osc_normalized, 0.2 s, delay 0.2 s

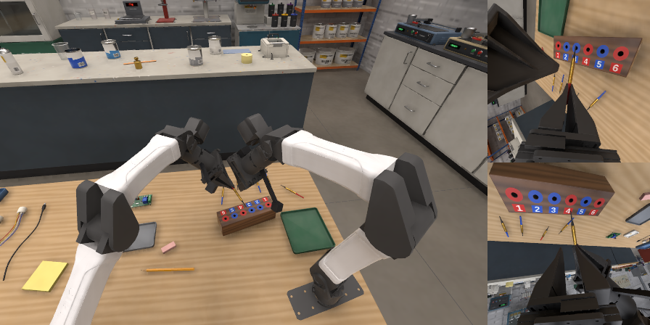R 362 -170 996, 50 30 -81, -45 89 6, 23. L 394 -137 978, -7 -66 -74, 6 74 -67, 4. Camera -80 -26 1503, 72 -23 -66, -31 -95 0

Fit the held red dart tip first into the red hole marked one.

[0.058, -0.342, 0.021, -0.069, 0.075, -0.095, 0.38, -0.061, -0.154, 0.072, -0.011, -0.430, -0.221, 1.00]
